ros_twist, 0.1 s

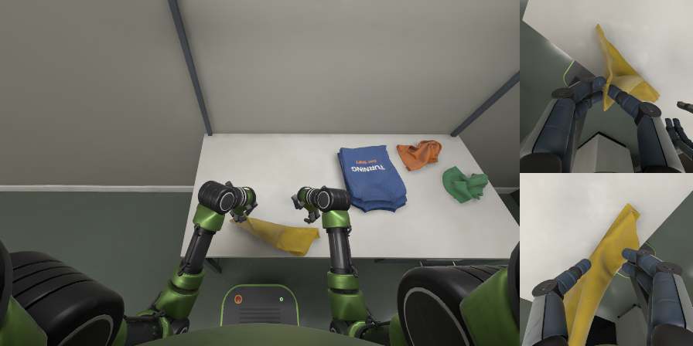R 425 -170 1002, 0 0 -100, -77 -64 0, 44, tips 0 -31 145, 12 30 147, -12 30 147. L 389 53 1070, 0 0 -100, 57 -82 0, 0, tips 0 8 145, 12 -9 147, -12 -9 147. Base. Head 0 57. Camera 102 0 1795, 54 0 -84, 0 -100 0

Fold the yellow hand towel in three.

right_twist: {linear: {x: 0.000, y: 0.000, z: 0.000}, angular: {x: 0.00, y: 0.00, z: 0.00}}
right_gripper: {position: 0.044}
right_thumb: {thumb_x: 0.000, thumb_y: 0.000, thumb_z: 0.000}
right_index: {index_x: 0.000, index_y: 0.000, index_z: 0.000}
right_middle: {middle_x: 0.000, middle_y: 0.000, middle_z: 0.000}
left_twist: {linear: {x: -0.046, y: 0.038, z: -0.046}, angular: {x: 0.00, y: 0.00, z: 0.00}}
left_gripper: {position: 0.000}
left_thumb: {thumb_x: 0.000, thumb_y: 0.000, thumb_z: 0.000}
left_index: {index_x: 0.000, index_y: 0.000, index_z: 0.000}
left_middle: {middle_x: 0.000, middle_y: 0.000, middle_z: 0.000}
cmd_vel: {linear: {x: 0.000, y: 0.000}, angular: {z: 0.00}}
head: {pan: 0.00, tilt: 0.00}
